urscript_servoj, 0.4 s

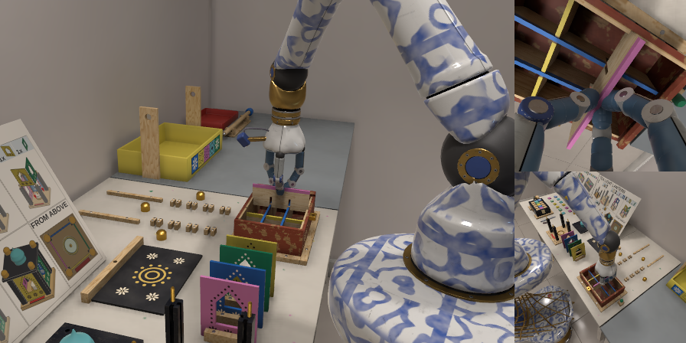R joints 6 33 -25 111 20 40 31, 449 -190 878, 0 -1 -100, 28 -96 1, 0, tips 0 -9 145, 5 4 145, -4 4 145. Torso joints 528. Base. Camera 38 641 1273, 46 -81 -36, -86 -51 4
servoj([0.1020, 0.5702, -0.4325, 1.9404, 0.3476, 0.7004, 0.5452])
rq_move(255)
set_thumb([0.000, -0.009, 0.145])
set_index([0.005, 0.004, 0.145])
set_middle([-0.004, 0.004, 0.145])
set_torso([0.528])
set_base([0.000, 0.000, 0.0000])

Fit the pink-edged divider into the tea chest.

servoj([0.0865, 0.5985, -0.4523, 1.9438, 0.3913, 0.6806, 0.5095])
rq_move(177)
set_thumb([0.000, 0.022, 0.122])
set_index([-0.029, -0.017, 0.108])
set_middle([0.030, -0.017, 0.108])
